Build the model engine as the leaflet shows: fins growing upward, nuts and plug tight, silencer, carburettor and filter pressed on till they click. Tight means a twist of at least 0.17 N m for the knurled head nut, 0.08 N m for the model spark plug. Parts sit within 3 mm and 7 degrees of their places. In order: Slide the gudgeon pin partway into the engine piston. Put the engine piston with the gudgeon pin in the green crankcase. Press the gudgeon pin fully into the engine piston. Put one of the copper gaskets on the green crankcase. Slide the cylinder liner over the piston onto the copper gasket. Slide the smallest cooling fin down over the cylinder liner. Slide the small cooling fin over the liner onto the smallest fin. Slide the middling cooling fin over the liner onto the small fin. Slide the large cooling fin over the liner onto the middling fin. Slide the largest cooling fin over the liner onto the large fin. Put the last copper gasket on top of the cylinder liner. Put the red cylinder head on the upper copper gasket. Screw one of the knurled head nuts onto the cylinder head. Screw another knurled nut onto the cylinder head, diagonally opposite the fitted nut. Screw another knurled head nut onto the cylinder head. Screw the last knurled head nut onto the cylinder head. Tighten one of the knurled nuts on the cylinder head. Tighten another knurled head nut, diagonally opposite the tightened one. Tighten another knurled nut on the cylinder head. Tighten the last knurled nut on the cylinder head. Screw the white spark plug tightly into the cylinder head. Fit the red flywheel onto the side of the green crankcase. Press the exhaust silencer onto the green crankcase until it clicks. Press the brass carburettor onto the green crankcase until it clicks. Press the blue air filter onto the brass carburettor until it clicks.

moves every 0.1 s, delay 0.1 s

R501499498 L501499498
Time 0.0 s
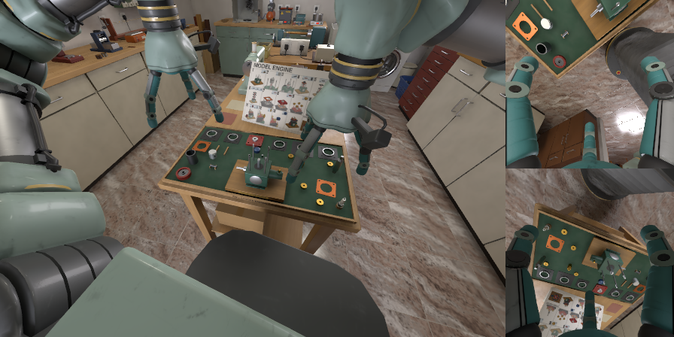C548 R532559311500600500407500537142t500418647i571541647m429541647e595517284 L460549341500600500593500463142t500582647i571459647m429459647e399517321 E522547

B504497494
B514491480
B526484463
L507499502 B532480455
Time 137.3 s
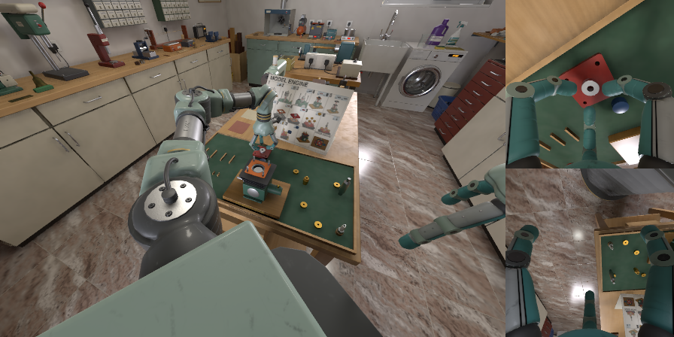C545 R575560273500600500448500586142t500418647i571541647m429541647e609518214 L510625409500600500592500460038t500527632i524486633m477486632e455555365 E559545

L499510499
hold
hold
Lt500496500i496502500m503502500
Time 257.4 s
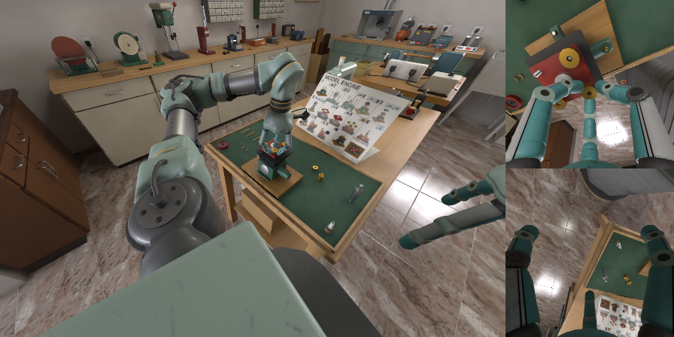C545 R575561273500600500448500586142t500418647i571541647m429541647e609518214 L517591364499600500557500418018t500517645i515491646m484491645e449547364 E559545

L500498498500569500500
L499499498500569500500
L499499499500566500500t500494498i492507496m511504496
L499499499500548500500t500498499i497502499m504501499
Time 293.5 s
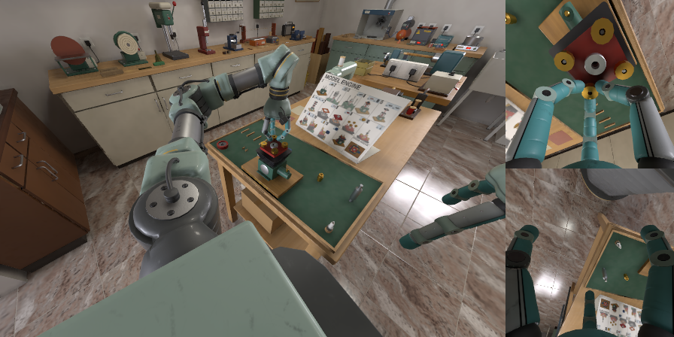C545 R575560273500600500448500586142t500418647i571541647m429541647e609518214 L518590383500600500419500441018t500517646i514491646m485492647e453552365 E559545

L499498498500522500500
L499498499500544500500
L499498499500562500500
L500498499500567500500i488509493m515507492
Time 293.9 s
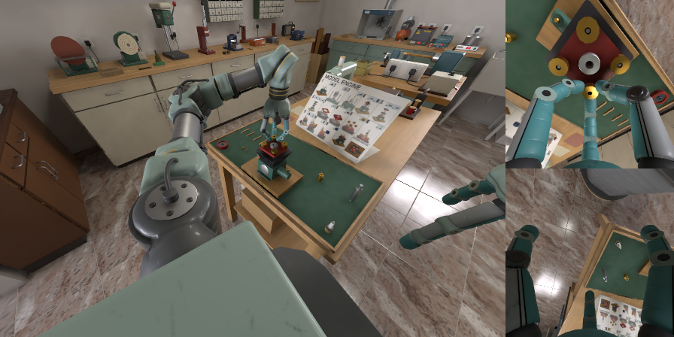C545 R575560273500600500448500586142t500418647i571541647m429541647e609518214 L518590383500600500406500467018t500517646i514491646m485492647e453551365 E559545

L500498499501569500500
L500498499501569500500
L500498499501569500500
L500498499500568500500
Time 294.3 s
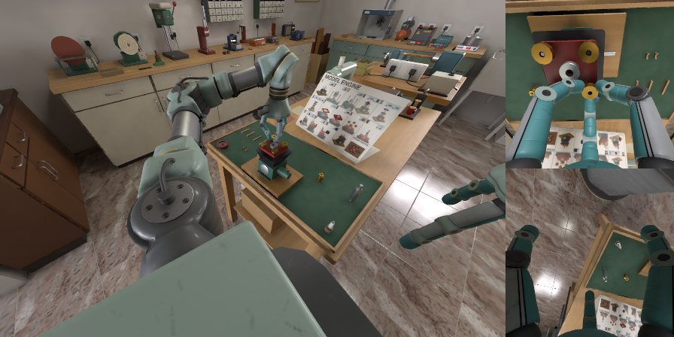C545 R575560273500600500448500586142t500418647i571541647m429541647e609518214 L518590383500600500410500543018t500518646i514492646m485492646e453549365 E559545

L500498499500568500500
L500498500500569500500
L500498499501569500500
L500498499501569500500
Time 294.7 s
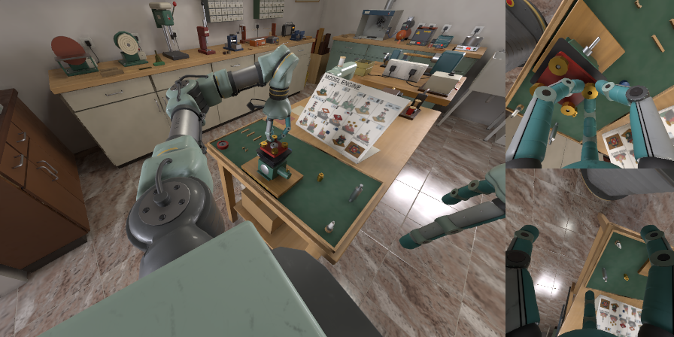C545 R575560273500600500448500586142t500418647i571541647m429541647e609518214 L519590383500600500468500595018t500517646i515492646m486492646e453548365 E559545

L501498499501569500500
L501498499501569500500
L501498499500569500500
L501498499500569500500
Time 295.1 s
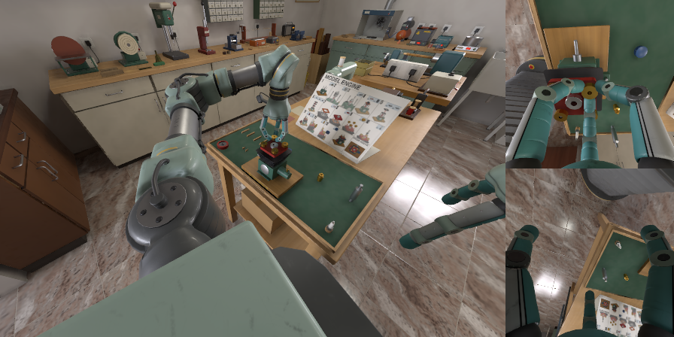C545 R575560273500600500448500586142t500418647i571541647m429541647e609518214 L519590383500600500545500589018t500517646i515492646m486491646e453547365 E559545

L501498499500568500500
L501498499501569500500
L501498498501569499500
L501498498501569500500
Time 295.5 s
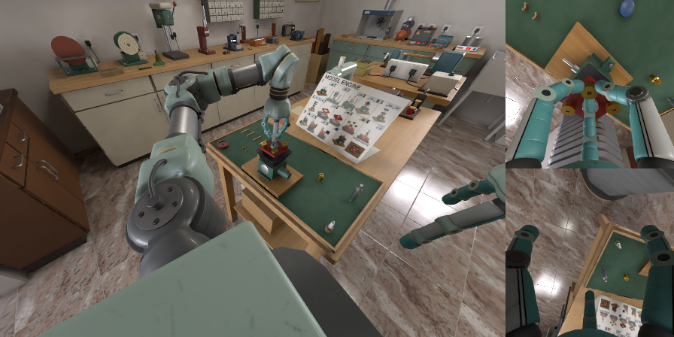C545 R575560273500600500448500586142t500418647i571541647m429541647e609518214 L519590383500600500598500521018t500517646i515491646m486491646e452545365 E559545

L501498498500569500500e502494500
L501498498500569500500
L501498498500569500500
L500498498500569500500
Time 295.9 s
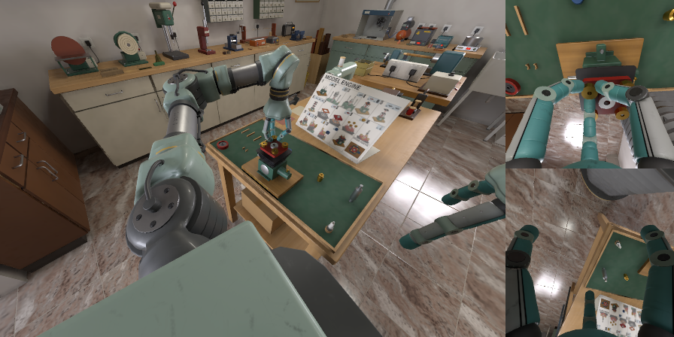C545 R575561273500600500448500586142t500418647i571541647m429541647e609518214 L519590383500600500584500445018t500517646i515491646m485491646e452544364 E559545

L500498498501569500500
L500498498500569500500
L500499498500568500500
L500498498500565500500t500493497i490507494m511506494
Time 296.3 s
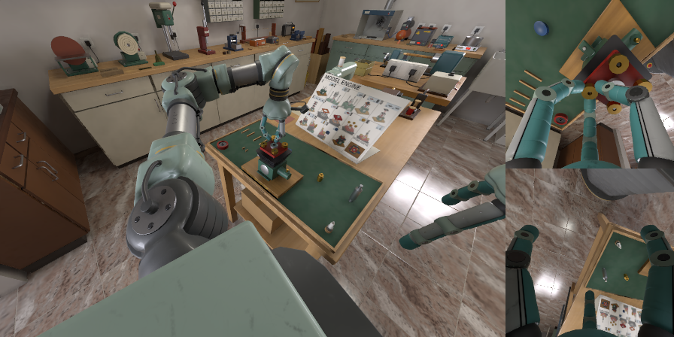C545 R575561273500600500448500586142t500418647i571541647m429541647e609518214 L519591383500600500520500402018t500517646i514491646m485492646e452543364 E559545

L500498498500547500500t500498499i497502498m504502498
Lt500501500i501500500m500499500
Lt500502500i502499500m499499500
Lt500503500i503499500m498498500
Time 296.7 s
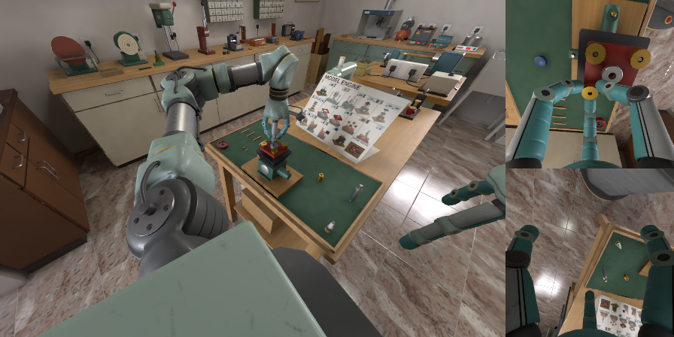C545 R575561273500600500448500586142t500418647i571541647m429541647e609518214 L519590383500600500479500402021t500519646i515490646m483491647e451542364 E559545

hold
Lt500503500i502499500
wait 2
L499496498t500503501
L499493498500497500500
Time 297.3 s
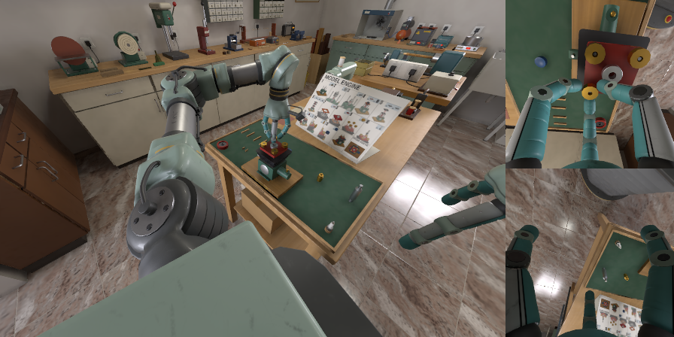C545 R575561273500600500448500586142t500418647i571541647m429541647e609518214 L519590383500600500479500402025t500520645i518489646m482489647e451542364 E559545

L500492498500478500500t500503501
L500494498500456500500
L500497499500438500500t500499500i501500500m499500500e504501501
L500498499500432500500t500499500
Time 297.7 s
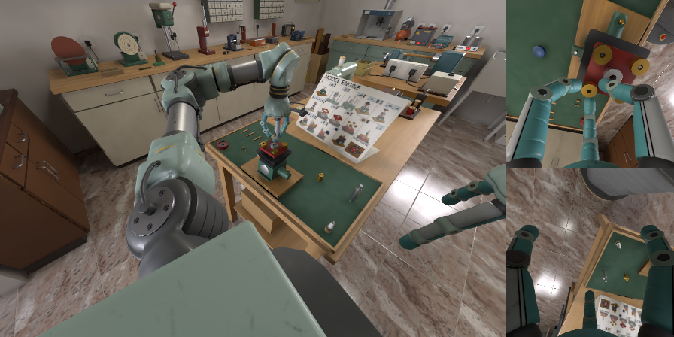C545 R575561273500600500448500586142t500418647i571541647m429541647e609518214 L519589383500600500508500400027t500523646i518489646m482489647e452542364 E559545

L500499499500430500500
L500498499500430500500
L500499499500430500500
L500498499500430500500t500501500
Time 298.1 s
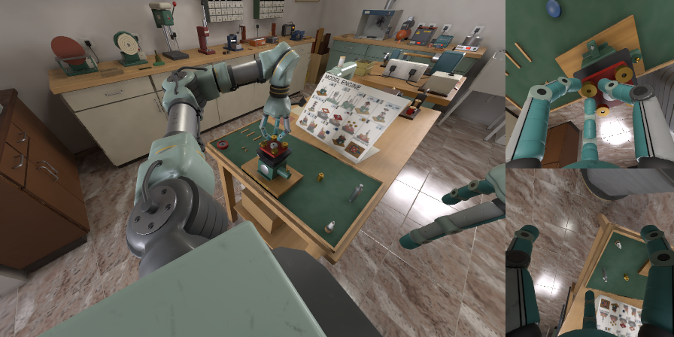C545 R575560273500600500448500586142t500418647i571541647m429541647e609518214 L519589383500600500577500436027t500522646i519489646m481489647e452543364 E559545

L500499499500430500500
L500498499501430500500
L499498499500430500500
L499498499500430500500e503502501
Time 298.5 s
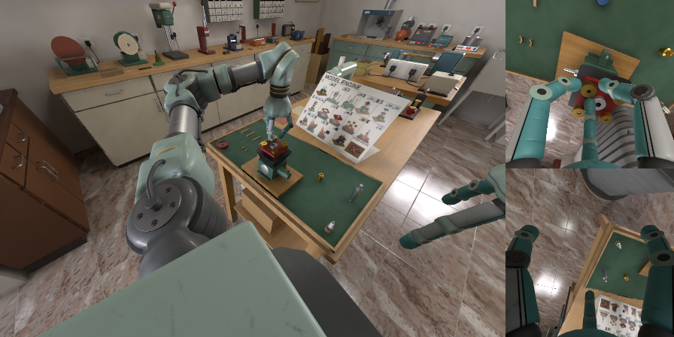C545 R575560273500600500448500586142t500418647i571541647m429541647e609518214 L519589383500600500599500512028t500523646i519489646m481489647e452544364 E559545

L499498499500430500500
L499498499500430500500
L499499498500430500500
L499499498500430500500
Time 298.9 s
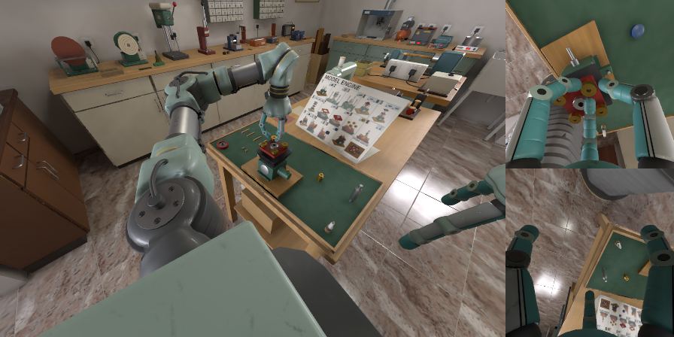C545 R575561273500600500448500586142t500418647i571541647m429541647e609518214 L519589384500600500560500580028t500523646i519489646m481489647e452546365 E559545

L499499498500430500500
L499498499500430500500
L499498499500429500500
L500498498500429500500
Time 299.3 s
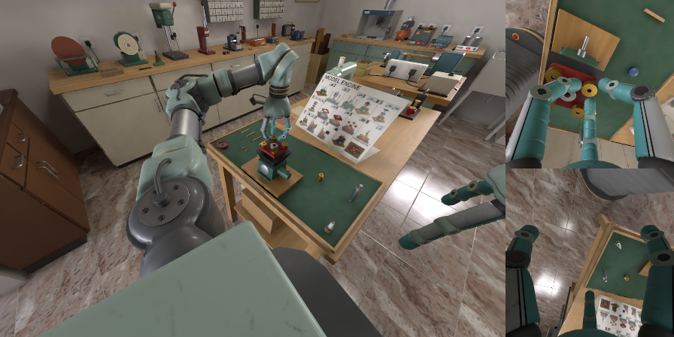C545 R575561273500600500448500586142t500418647i571541647m429541647e609518214 L518589383500600500483500599028t500523646i519489646m481489647e453548365 E559545

L500498498500430500500
L500498498500430500500
L500498498500430500500e502504500
L500499498500430499500
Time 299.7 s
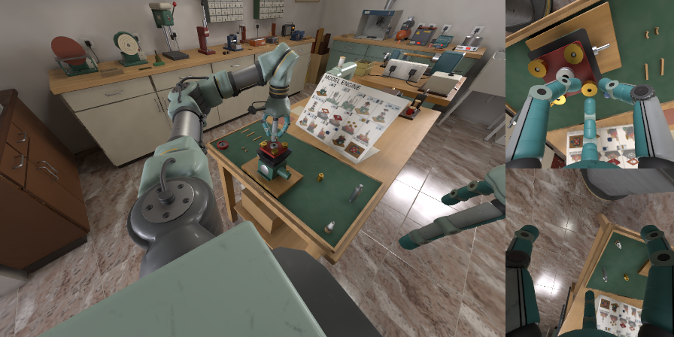C545 R575561273500600500448500586142t500418647i571541647m429541647e609518214 L518589383500600500417500555028t500523646i519489646m481489647e453549365 E559545

L500499498500430499500
L499498498500430500500
L499498498499430500500
L500498498499434500500
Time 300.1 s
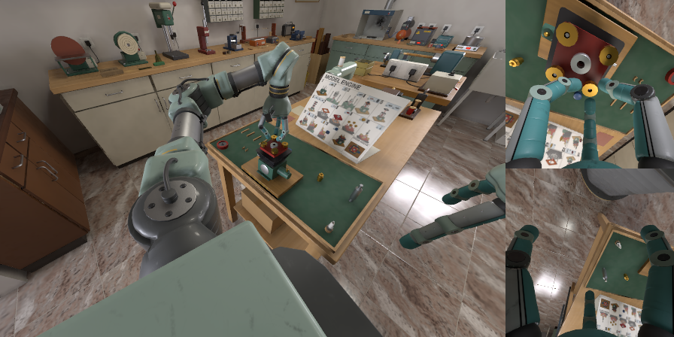C545 R575560273500600500448500586142t500418647i571541647m429541647e609518214 L518588383500600500403500477028t500523646i519489646m481489647e453551365 E559545

L500499498500452500500
L500499499500474500500
hold
hold
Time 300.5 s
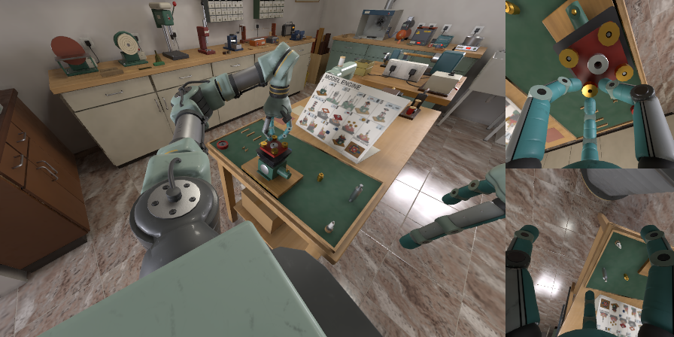C545 R575560273500600500448500586142t500418647i571541647m429541647e609518214 L518589383500600500427500432028t500523646i519489646m481489647e454552365 E559545

hold
L499501498
L499503498t500497500i497502500m504502499
L499503498t500496500i496502500m505503499
Li496502500m505502500
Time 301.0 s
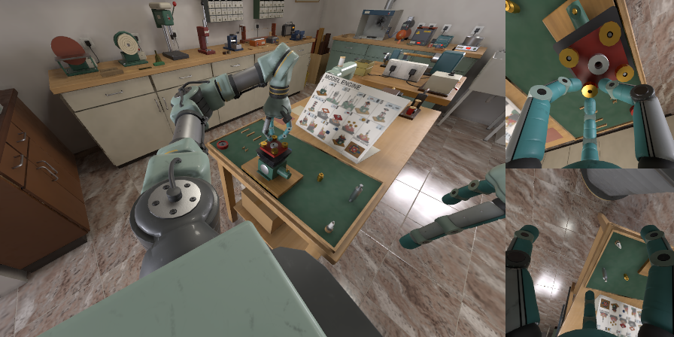C545 R575560273500600500448500586142t500418647i571541647m429541647e609518214 L518589383500600500427500432027t500522646i518489646m481490647e454553365 E559545

Lt500496500i496502500m500499500
Lt500496501i501500500m499499500
Lt500498501i501500500
L500499499t500498498i494504497m507504497
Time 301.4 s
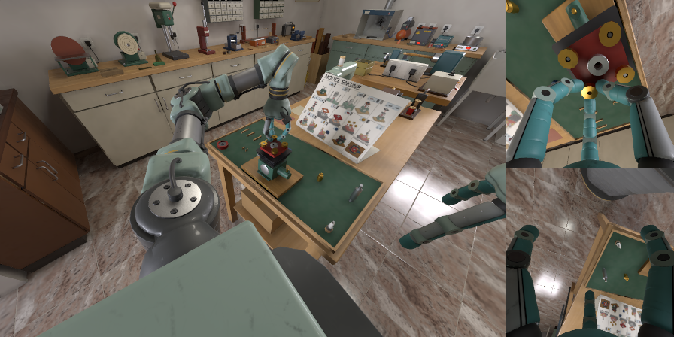C545 R575560273500600500448500586142t500418647i571541647m429541647e609518214 L518590383500600500427500432021t500518647i516491647m483490647e454553365 E559545

Lt500494496i488507494m513507494
L500499499500504500500t500491494i485509492m516509492
L500498499501522500500i486507493
L499498499501544500500t500494497i491504496m510505496
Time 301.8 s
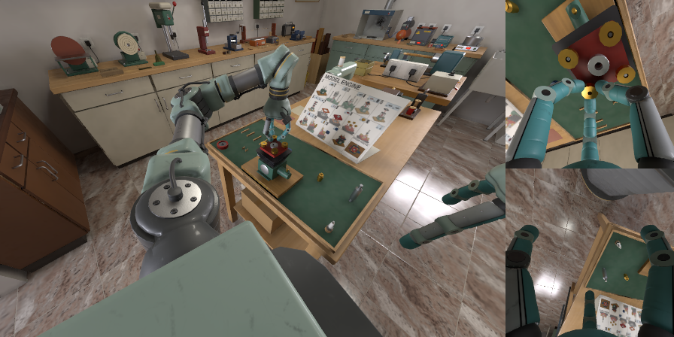C545 R575560273500600500448500586142t500418647i571541647m429541647e609518214 L518590383500600500426500432018t500517646i515492646m484492646e454553365 E559545

L499498499501561500500
L499498499500567500500m510504496
L500498499500569500500t500493497i489506495m512505495
L500498499500569500500t500491497i488506494m513506494
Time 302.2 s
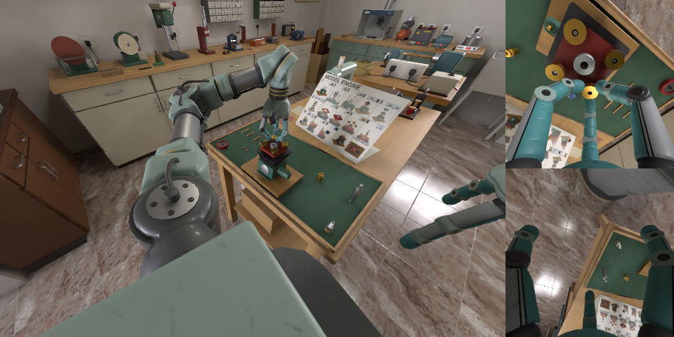C545 R575560273500600500448500586142t500418647i571541647m429541647e609518214 L518590383500600500400500493018t500518646i515492646m485492646e453551365 E559545

L500498499500570500500t500490496i487507493m514507493
L500498499501570500500i486507493
L500498499501570500500
L500498499501570500500
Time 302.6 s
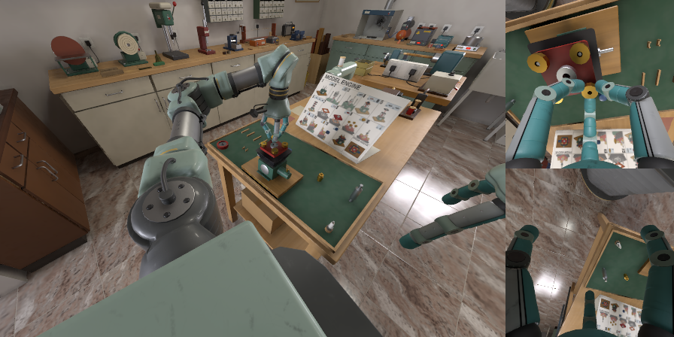C545 R575560273500600500448500586142t500418647i571541647m429541647e609518214 L518590383500600500426500567018t500517646i515492646m485492646e453549365 E559545

L500498499500569500500
L501498499500569500500
L501498499501569500500
L501498499501570500500
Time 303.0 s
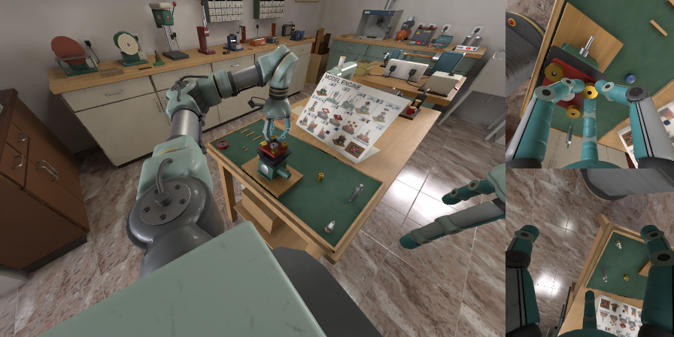C545 R575560273500600500448500586142t500418647i571541647m429541647e609518214 L518590383500600500487500599018t500517646i515492646m485491646e453548365 E559545

L501499499501570500500e500492499
L501499499501570500500
L501498498500570500500
L500498498500570500500
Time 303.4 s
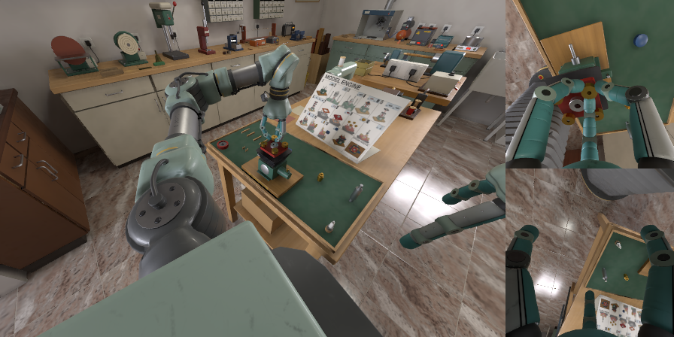C545 R575560273500600500448500586142t500418647i571541647m429541647e609518214 L519590384500600500570500571018t500516646i515491646m485491646e452545365 E559545

L501498498500570500500
L500498498501570500500
L500498498501570500500
L500498498501570500500
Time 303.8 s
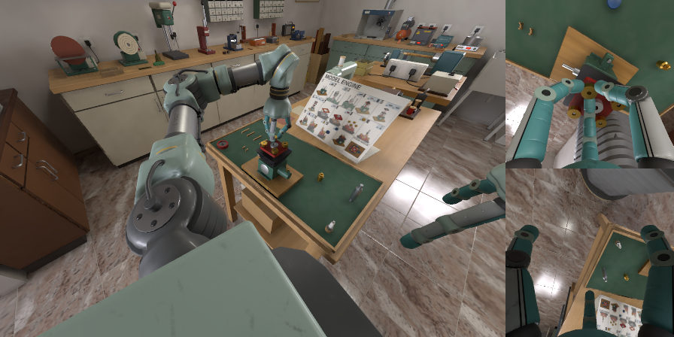C545 R575560273500600500448500586142t500418647i571541647m429541647e609518214 L519590383500600500600500509018t500516646i515491646m485491646e452544364 E559545

L500499498500569500500
L500499498500569500500
L500499498500569500500
L500498498500570500500
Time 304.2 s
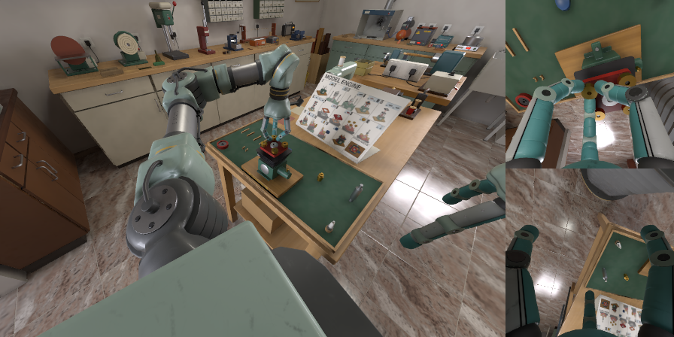C545 R575560273500600500448500586142t500418647i571541647m429541647e609518214 L519590383500600500569500427018t500516646i515491646m485491646e452543364 E559545

L500498498500570500500
L499498498500566500500t500494497i490506495m510506495
L499499498500547500500t500498499i496502498m504502498
L499499498500526500500t500501500i501500500m500499500
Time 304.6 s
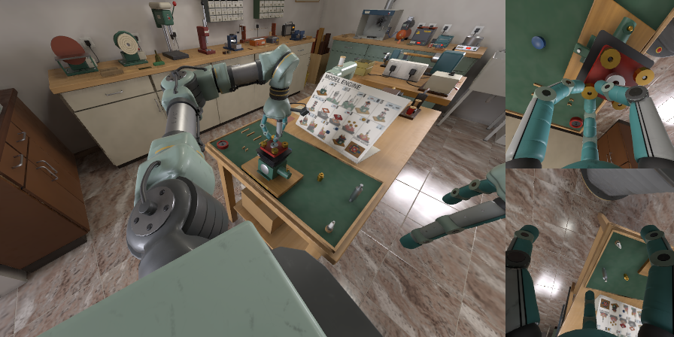C545 R575560273500600500448500586142t500418647i571541647m429541647e609518214 L519590383500600500497500400018t500517646i515491646m484492647e451542364 E559545

Lt500502500i502499500m499499500
Lt500503500i503499500m498498500
hold
L500498499t500503500i502499500
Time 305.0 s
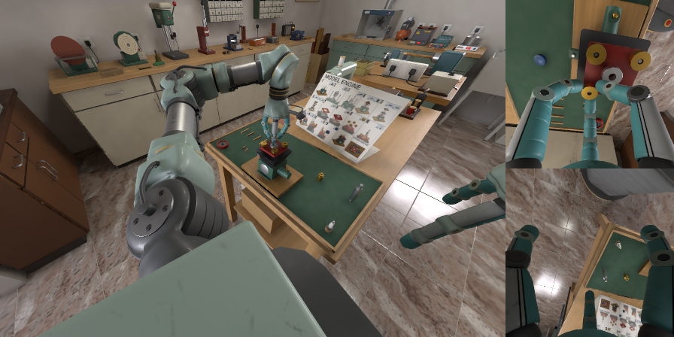C545 R575560273500600500448500586142t500418647i571541647m429541647e609518214 L518590383500600500483500401024t500519645i518490647m481490647e451542364 E559545

hold
Lt500503501
L500495498t500503501
L499492498500496500500
L500492498500477500500t500503501
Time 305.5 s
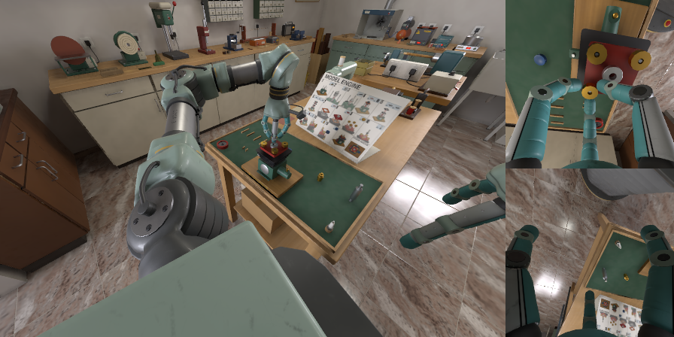C545 R575560273500600500448500586142t500418647i571541647m429541647e609518214 L519589383500600500483500401026t500521645i519489647m481489647e451542364 E559545

L500494499500455500500t500501501m499500500
L500497499500439500500i501500500
L500499499500432500500
L500499499500431500500e503501501
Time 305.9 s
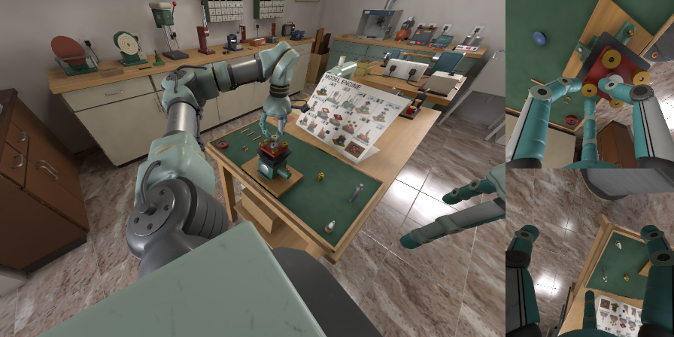C545 R575560273500600500448500586142t500418647i571541647m429541647e609517214 L519588383500600500532500405028t500522647i519489647m481489647e452542364 E559545

L500499499500430500500
L500498499500430500500
L500498499500430500500
L499498499500430500500
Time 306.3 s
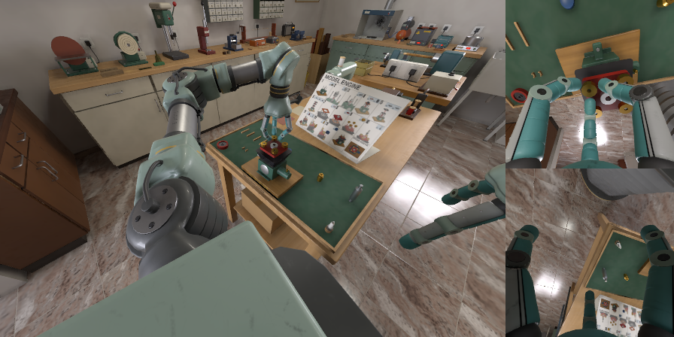C545 R575560273500600500448500586142t500418647i571541647m429541647e609518214 L519589383500600500594500467028t500522647i519489647m480489647e452544364 E559545

L499498499500430500500
L499498499500430500500
L499499498500429500500
L500498499501429500500
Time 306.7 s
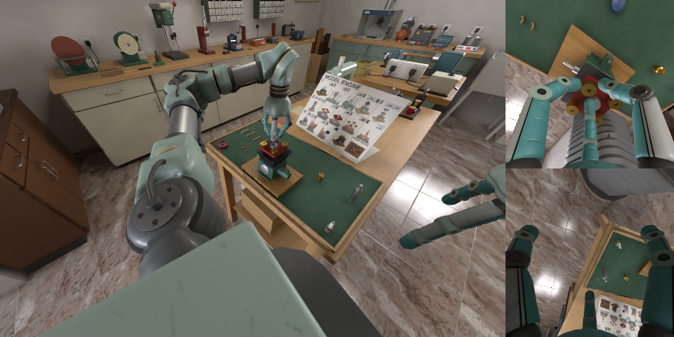C545 R575560273500600500448500586142t500418647i571541647m429541647e609518214 L519589383500600500593500536028t500522647i519489647m480489647e452545364 E559545

L499499498500430500500
L499498499500430500500
L499499499500430500500
L499498499500430500500
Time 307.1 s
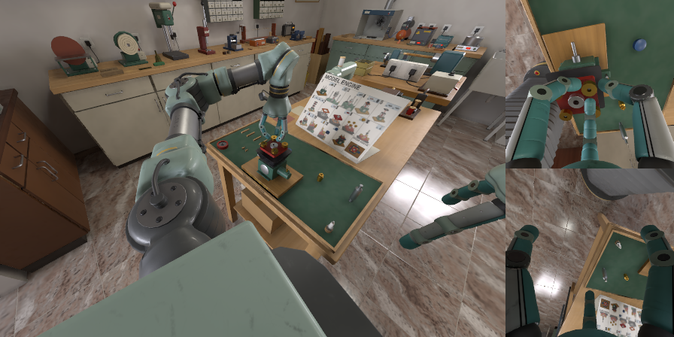C545 R575560273500600500448500586142t500418647i571541647m429541647e609518214 L518589384500600500528500596028t500522647i519489647m480489647e453547365 E559545

L500498498500430500500
L500498498500430500500
L500498498500430500500e504503501
L499499498500430500500
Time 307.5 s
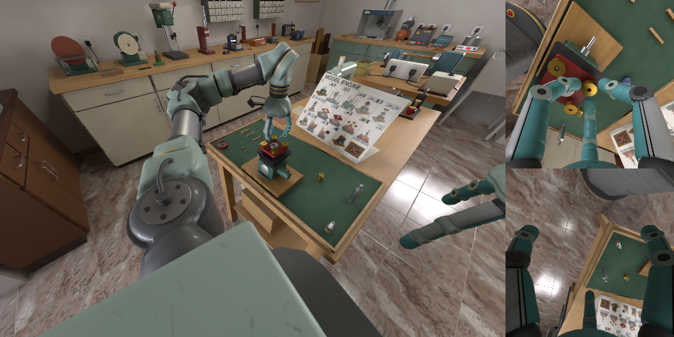C545 R575560273500600500448500586142t500418647i571541647m429541647e609518214 L518588383500600500459500591028t500522647i519489647m480489647e453548365 E559545

L499498498500430500500
L499499498500430500500
L500498498500430499500
L500499498500430499500
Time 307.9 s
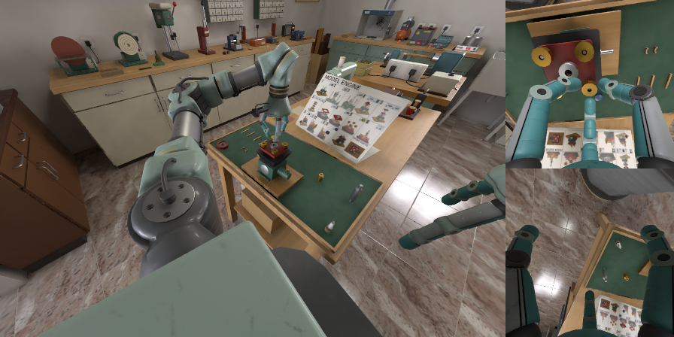C545 R575561273500600500448500586142t500418647i571541647m429541647e609518214 L518589383500600500406500533028t500522647i519489647m480489647e453550365 E559545

L500498498500430500500
L500498498500430500500
L500498498500433500500
L499499499500452500500
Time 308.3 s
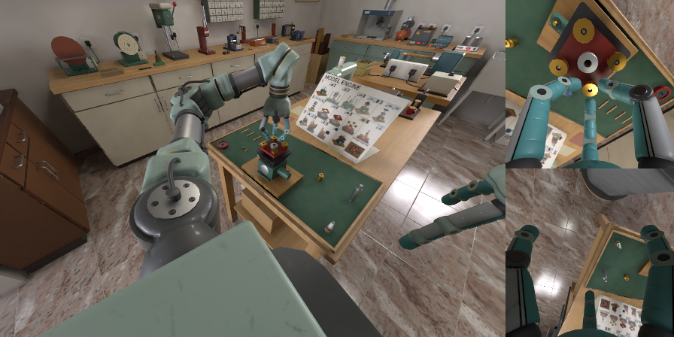C545 R575561273500600500448500586142t500418647i571541647m429541647e609518214 L518589383500600500411500454028t500522647i519489647m480489647e454552365 E559545

L499499499500474500500
hold
hold
hold
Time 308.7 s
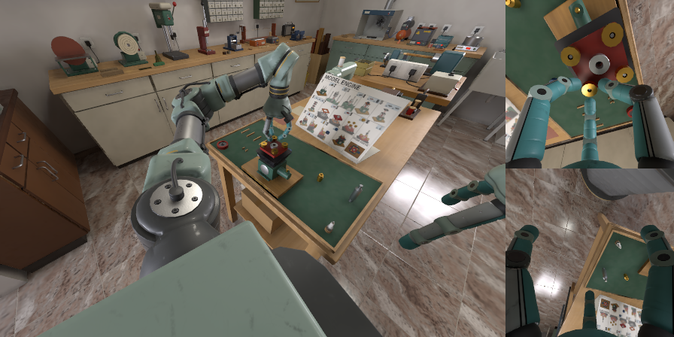C545 R575561273500600500448500586142t500418647i571541647m429541647e609518214 L518589383500600500431500428028t500522647i519489647m480489647e455553365 E559545

L500501498
L500504499t500496500i496502500m504502500
L500504499t500495500i495502500m505502500
Lt500495500i495502500m505502500
Lt500499500i495503500
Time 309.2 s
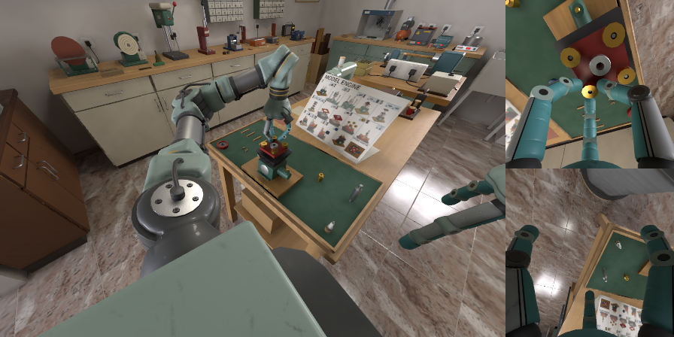C545 R575561273500600500448500586142t500418647i571541647m429541647e609518214 L518590383500600500430500428022t500519647i516490647m483490647e454554365 E559545

Lt500497499i497502498m504502498
Lt500493497i492505495m509506495
Lt500490495i488507493m513508493
Lt500492496i491505495m510506495
L500498498500504499500
L500498498500522500500
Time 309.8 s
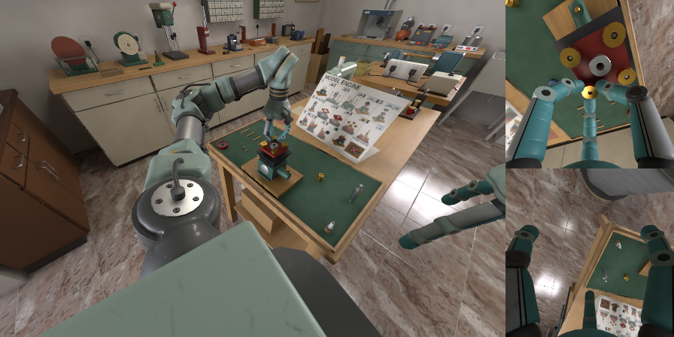C545 R575561273500600500448500586142t500418647i571541647m429541647e609518214 L518590383500600500430500428019t500518646i515491646m484491647e454554365 E559545

L500498499500544500500
L500498499500561500500
L500498499500568500500
L500499499501570500500t500491496i491507495m512505494
